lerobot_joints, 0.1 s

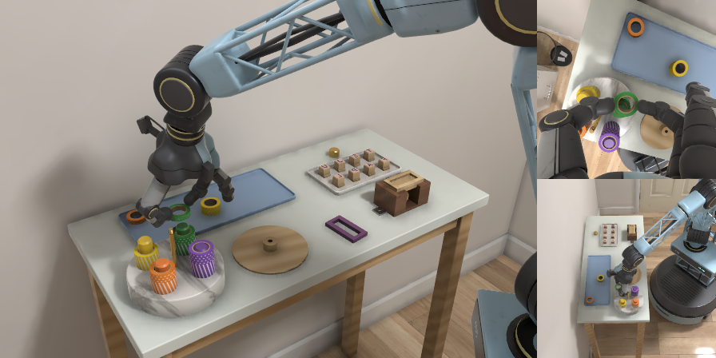R joints -28 17 -36 104 2 47 111, 714 -68 114, 23 -17 -96, -47 -88 5, 33, tips 0 -30 158, 30 104 173, 0 27 160, -30 98 175. Torso joints 272. Camera 368 702 676, 19 -83 -52, -98 -22 -1
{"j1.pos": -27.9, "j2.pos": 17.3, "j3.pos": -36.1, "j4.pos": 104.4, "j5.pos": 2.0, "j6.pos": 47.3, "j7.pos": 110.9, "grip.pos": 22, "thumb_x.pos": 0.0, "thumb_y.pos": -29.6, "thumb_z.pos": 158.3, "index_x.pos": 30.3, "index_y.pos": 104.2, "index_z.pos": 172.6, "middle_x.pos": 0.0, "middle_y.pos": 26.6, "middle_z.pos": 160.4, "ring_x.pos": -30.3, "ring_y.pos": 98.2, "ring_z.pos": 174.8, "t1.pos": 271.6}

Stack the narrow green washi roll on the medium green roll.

{"j1.pos": -27.0, "j2.pos": 15.9, "j3.pos": -32.7, "j4.pos": 105.8, "j5.pos": -0.9, "j6.pos": 47.1, "j7.pos": 114.9, "grip.pos": 12, "thumb_x.pos": 0.0, "thumb_y.pos": -20.5, "thumb_z.pos": 154.0, "index_x.pos": 30.3, "index_y.pos": 103.5, "index_z.pos": 172.4, "middle_x.pos": 0.0, "middle_y.pos": 12.0, "middle_z.pos": 153.9, "ring_x.pos": -30.3, "ring_y.pos": 94.7, "ring_z.pos": 176.3, "t1.pos": 271.9}
